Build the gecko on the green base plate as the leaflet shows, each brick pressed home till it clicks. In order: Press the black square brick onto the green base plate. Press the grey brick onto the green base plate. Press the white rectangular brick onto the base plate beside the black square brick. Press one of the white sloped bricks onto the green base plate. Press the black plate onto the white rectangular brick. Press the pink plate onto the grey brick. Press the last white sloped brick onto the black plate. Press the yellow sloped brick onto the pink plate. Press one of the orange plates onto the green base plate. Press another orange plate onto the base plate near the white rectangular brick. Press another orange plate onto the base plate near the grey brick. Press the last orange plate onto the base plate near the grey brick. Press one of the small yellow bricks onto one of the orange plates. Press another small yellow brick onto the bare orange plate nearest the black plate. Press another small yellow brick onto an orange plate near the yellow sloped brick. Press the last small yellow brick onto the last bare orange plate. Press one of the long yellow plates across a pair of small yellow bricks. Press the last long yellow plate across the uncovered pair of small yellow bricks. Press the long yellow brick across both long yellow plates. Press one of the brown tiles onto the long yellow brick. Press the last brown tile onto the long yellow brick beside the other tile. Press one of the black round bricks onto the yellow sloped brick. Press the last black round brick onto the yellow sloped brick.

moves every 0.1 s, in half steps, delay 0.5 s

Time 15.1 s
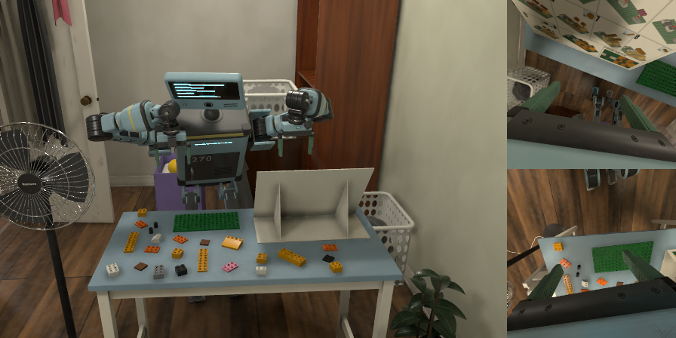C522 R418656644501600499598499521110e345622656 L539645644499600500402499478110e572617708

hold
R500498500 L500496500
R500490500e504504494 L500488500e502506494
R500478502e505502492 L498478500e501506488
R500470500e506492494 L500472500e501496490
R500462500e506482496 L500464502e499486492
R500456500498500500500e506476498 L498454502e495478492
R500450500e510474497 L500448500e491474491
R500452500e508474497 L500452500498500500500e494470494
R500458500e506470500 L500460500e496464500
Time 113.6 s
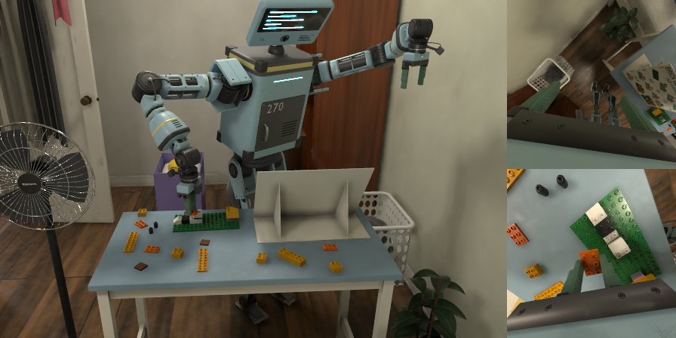C522 R442688608500600498524502597031e398578644 L655583671500600499423499436110e643562739

R507560518503488499500
R500552504501496498500
R500534500
R500516500
hold
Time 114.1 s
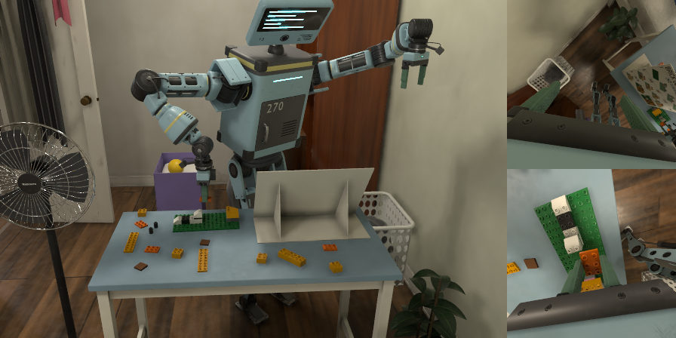C522 R452689630501600498493502600031e399580640 L655583671500600499423499436110e643562739

hold
hold
R499502497
R499506497499500502500
R498512499
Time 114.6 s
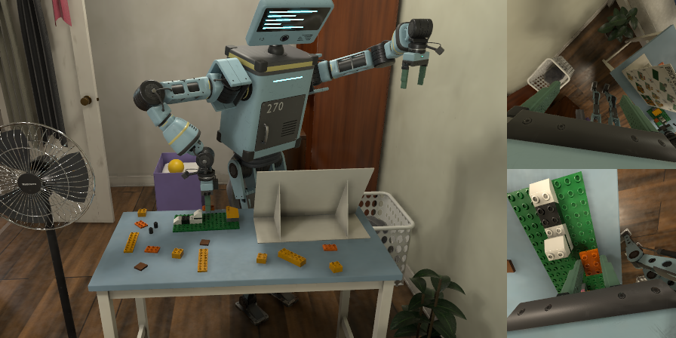C522 R452699631501600499489501599031e402585636 L655583671500600499423499436110e643562739

R499516502
R500520500
R500520500
R500516500
R500510500
R500506500
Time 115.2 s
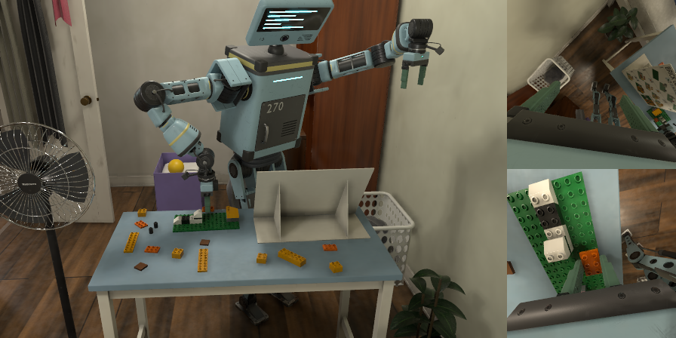C522 R452701631500600499489502599031e403587634 L655583671500600499423499436110e643562739

R500506500
hold
hold
R500500500
hold
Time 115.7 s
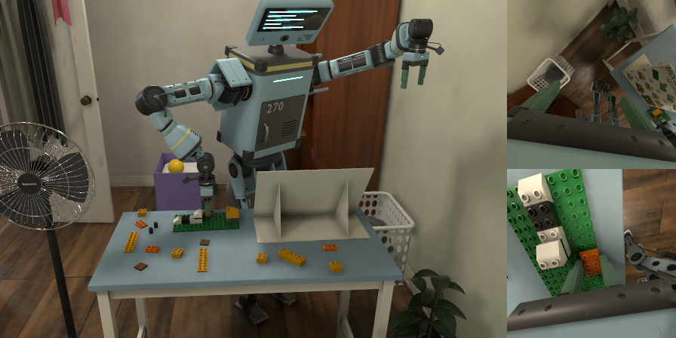C522 R452705631500600499489502599031e405589632 L655583671500600499423499436110e643562739

hold
R500500500500500500510
R500500500500500500508
hold
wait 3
R500484500
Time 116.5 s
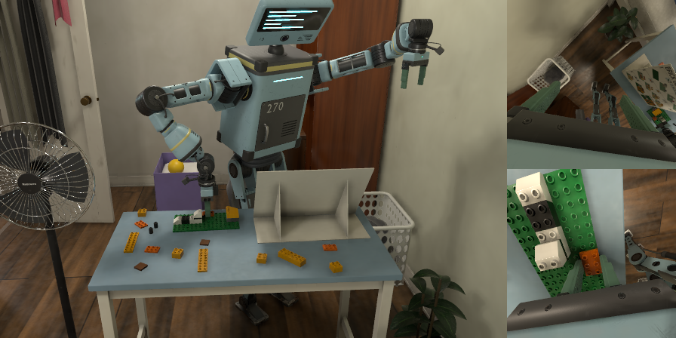C522 R452705631500600499489502599040e405589632 L655583671500600499423499436110e643562739

R500472500
R501478498
R503490499
hold
hold
R500500500500500500474
